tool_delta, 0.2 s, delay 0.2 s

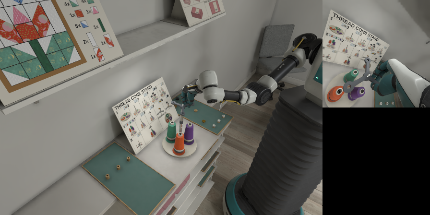R 141 651 886, 0 100 3, -49 -2 87, 7, tips 15 34 124, 24 57 125, 6 56 125, -10 43 56, -22 41 51. Base. Camera 941, 1 61 80, 100 -1 0

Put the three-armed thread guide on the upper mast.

R499500500500500500510t500494500i500506500m500506500r500500500l500500500 B500500500
